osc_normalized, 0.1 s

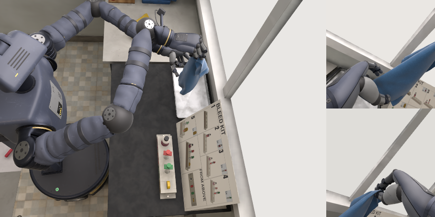R 676 18 1282, 58 -21 -79, 74 -27 62, 0, tips 18 37 125, 24 50 126, 7 48 126, -10 43 56, -22 42 51. L 669 90 1082, 29 -88 -39, -95 -31 0, 64, tips 15 -7 125, 24 -86 126, 6 -85 126, -10 -40 66, -21 -39 59. Base. Camera 368 -518 1995, 17 42 -89, 98 -16 11

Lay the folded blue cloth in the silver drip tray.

[0.000, 0.000, 0.000, 0.000, 0.000, 0.000, 1.00, 0.000, 0.000, 0.000, 0.000, 0.000, 0.000, 0.000, 0.000, 0.000, 0.000, 0.000, 0.000, 0.000, 0.000, 0.000, 0.000, 0.000, 0.000, 0.000, 0.000, 0.000, -0.21, 0.001, -0.011, 0.000, 0.000, 0.008, 0.000, 0.000, 0.012, 0.000, 0.000, 0.000, 0.000, 0.000, 0.000, 0.000, 0.000, 0.000, 0.000]
